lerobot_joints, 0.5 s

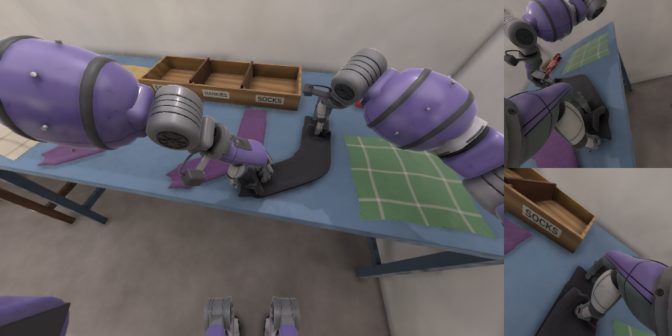R joints 97 44 -60 100 39 -84 60, 624 -208 22, 0 0 -100, 97 -24 0, 56, tips 15 11 124, 21 82 125, 3 83 125, -13 83 122. L joints -42 139 65 127 74 -36 22, 413 3 22, 0 0 -100, -32 95 0, 50, tips 15 -14 124, 21 -79 125, 4 -79 125, -12 -79 122. Torso joints 279. Base. Head 0 54. Camera 197 0 371, 59 0 -81, 0 -100 0
{"right_j1.pos": 96.9, "right_j2.pos": 43.9, "right_j3.pos": -59.5, "right_j4.pos": 99.9, "right_j5.pos": 38.9, "right_j6.pos": -84.4, "right_j7.pos": 60.1, "right_grip.pos": 59, "right_thumb_x.pos": 14.8, "right_thumb_y.pos": 11.2, "right_thumb_z.pos": 124.4, "right_index_x.pos": 21.1, "right_index_y.pos": 82.5, "right_index_z.pos": 125.1, "right_middle_x.pos": 3.5, "right_middle_y.pos": 82.7, "right_middle_z.pos": 125.2, "right_ring_x.pos": -12.6, "right_ring_y.pos": 83.3, "right_ring_z.pos": 121.7, "left_j1.pos": -41.5, "left_j2.pos": 139.5, "left_j3.pos": 65.0, "left_j4.pos": 127.3, "left_j5.pos": 74.1, "left_j6.pos": -35.6, "left_j7.pos": 22.1, "left_grip.pos": 52, "left_thumb_x.pos": 15.3, "left_thumb_y.pos": -14.3, "left_thumb_z.pos": 124.3, "left_index_x.pos": 20.9, "left_index_y.pos": -79.4, "left_index_z.pos": 125.3, "left_middle_x.pos": 4.0, "left_middle_y.pos": -79.1, "left_middle_z.pos": 125.3, "left_ring_x.pos": -12.3, "left_ring_y.pos": -79.3, "left_ring_z.pos": 121.7, "t1.pos": 279.5, "forward.pos": 0.0, "left.pos": 0.0, "turn_left.pos": 0.0, "pan.pos": 0.0, "tilt.pos": 54.0}

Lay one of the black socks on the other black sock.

{"right_j1.pos": 101.0, "right_j2.pos": 44.2, "right_j3.pos": -59.1, "right_j4.pos": 100.5, "right_j5.pos": 42.2, "right_j6.pos": -87.6, "right_j7.pos": 59.3, "right_grip.pos": 59, "right_thumb_x.pos": 14.9, "right_thumb_y.pos": 10.9, "right_thumb_z.pos": 124.4, "right_index_x.pos": 21.0, "right_index_y.pos": 82.7, "right_index_z.pos": 125.1, "right_middle_x.pos": 3.5, "right_middle_y.pos": 83.0, "right_middle_z.pos": 125.3, "right_ring_x.pos": -12.6, "right_ring_y.pos": 83.3, "right_ring_z.pos": 121.7, "left_j1.pos": -36.7, "left_j2.pos": 138.8, "left_j3.pos": 66.7, "left_j4.pos": 128.0, "left_j5.pos": 82.1, "left_j6.pos": -37.2, "left_j7.pos": 19.0, "left_grip.pos": 52, "left_thumb_x.pos": 15.5, "left_thumb_y.pos": -14.1, "left_thumb_z.pos": 124.3, "left_index_x.pos": 20.9, "left_index_y.pos": -79.7, "left_index_z.pos": 125.3, "left_middle_x.pos": 4.0, "left_middle_y.pos": -79.1, "left_middle_z.pos": 125.3, "left_ring_x.pos": -12.3, "left_ring_y.pos": -79.5, "left_ring_z.pos": 121.8, "t1.pos": 281.1, "forward.pos": -0.1, "left.pos": 0.1, "turn_left.pos": 0.0, "pan.pos": -0.1, "tilt.pos": 54.0}
